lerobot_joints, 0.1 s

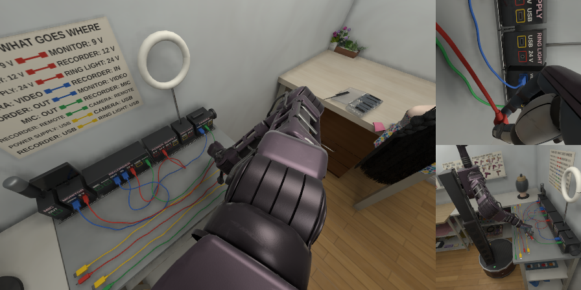R joints -1 80 -58 116 -16 -69 76, 303 -449 78, -2 -64 -77, 100 -7 3, 2, tips 12 30 105, 14 51 106, 5 37 55, -8 34 49, -18 34 44. Torso joints 734. Base. Head -59 52. Camera 88 -68 698, 31 -53 -79, -86 -51 0
{"j1.pos": -1.1, "j2.pos": 79.6, "j3.pos": -58.4, "j4.pos": 115.7, "j5.pos": -16.2, "j6.pos": -68.7, "j7.pos": 76.0, "grip.pos": 2, "thumb_x.pos": 11.8, "thumb_y.pos": 30.0, "thumb_z.pos": 104.9, "index_x.pos": 13.8, "index_y.pos": 50.8, "index_z.pos": 105.8, "middle_x.pos": 5.0, "middle_y.pos": 37.5, "middle_z.pos": 55.0, "ring_x.pos": -7.9, "ring_y.pos": 34.4, "ring_z.pos": 49.0, "little_x.pos": -17.6, "little_y.pos": 33.8, "little_z.pos": 44.3, "t1.pos": 734.3, "forward.pos": 0.0, "left.pos": 0.0, "turn_left.pos": 0.0, "pan.pos": -59.5, "tilt.pos": 52.0}

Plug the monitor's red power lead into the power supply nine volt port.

{"j1.pos": -1.3, "j2.pos": 84.5, "j3.pos": -58.6, "j4.pos": 120.8, "j5.pos": -19.7, "j6.pos": -63.9, "j7.pos": 73.6, "grip.pos": 0, "thumb_x.pos": 12.8, "thumb_y.pos": 43.0, "thumb_z.pos": 100.9, "index_x.pos": 14.8, "index_y.pos": 38.8, "index_z.pos": 101.8, "middle_x.pos": 5.0, "middle_y.pos": 37.5, "middle_z.pos": 53.0, "ring_x.pos": -8.9, "ring_y.pos": 35.4, "ring_z.pos": 48.0, "little_x.pos": -17.5, "little_y.pos": 34.4, "little_z.pos": 44.0, "t1.pos": 734.3, "forward.pos": 0.1, "left.pos": -0.1, "turn_left.pos": 0.0, "pan.pos": -59.4, "tilt.pos": 52.0}
